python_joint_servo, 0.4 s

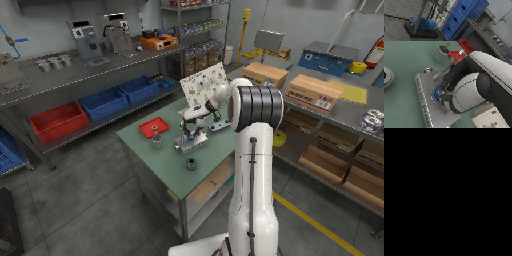R joints 15 35 88 29 70 -125, 686 -10 87, 2 6 -100, 43 90 6, 16, tips 22 48 176, 34 85 177, 9 86 178, -14 57 88, -31 56 78. Torso joints 520. Base. Head -13 42. Camera 24 138 743, 72 -16 -67, -22 -98 0
arm.servo_j([0.261, 0.611, 1.529, 0.501, 1.224, -2.184])
arm.gripper.move(0.016)
arm.move_thumb(0.022, 0.048, 0.176)
arm.move_index(0.034, 0.085, 0.177)
arm.move_middle(0.009, 0.086, 0.178)
arm.move_ring(-0.014, 0.057, 0.088)
arm.move_little(-0.031, 0.056, 0.078)
torso.move(0.520)
base.move(0.000, 0.000, 0.000)
head.move(-0.221, 0.737)

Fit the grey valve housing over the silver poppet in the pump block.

arm.servo_j([0.261, 0.533, 1.476, 0.413, 1.335, -2.115])
arm.gripper.move(0.060)
arm.move_thumb(0.022, 0.024, 0.176)
arm.move_index(0.034, 0.109, 0.177)
arm.move_middle(0.009, 0.109, 0.178)
arm.move_ring(-0.014, 0.057, 0.093)
arm.move_little(-0.030, 0.055, 0.084)
head.move(-0.223, 0.736)
